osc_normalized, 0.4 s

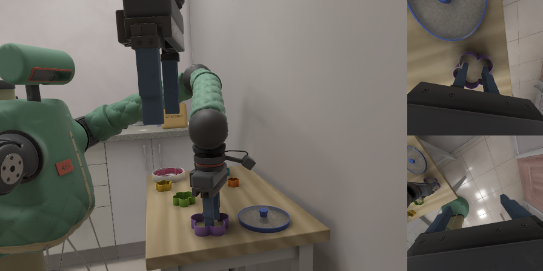R 584 -541 295, 0 0 -100, 0 -100 0, 110. L 629 -289 23, 0 0 -100, -30 -95 -1, 32. Camera 648 -875 316, -5 98 -17, 100 4 -5

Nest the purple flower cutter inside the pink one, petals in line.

[0.000, -0.001, 0.000, 0.000, 0.000, 0.000, -1.00, -0.003, 0.005, -0.009, 0.001, 0.004, 0.000, 0.22]
